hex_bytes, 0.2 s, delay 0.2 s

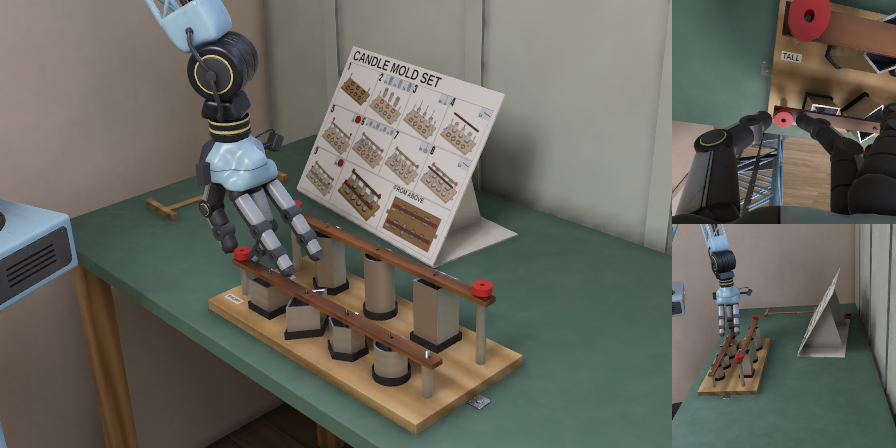R -171 616 1244, 0 100 1, 75 0 -66, 32, tips 0 -29 176, 30 124 157, 0 27 178, -30 126 156. Base. Camera 719, -2 43 90, 100 5 0

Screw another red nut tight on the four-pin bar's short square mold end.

8047FF8097F97FD7EDCA6800800800800800800800800800800800800800800800
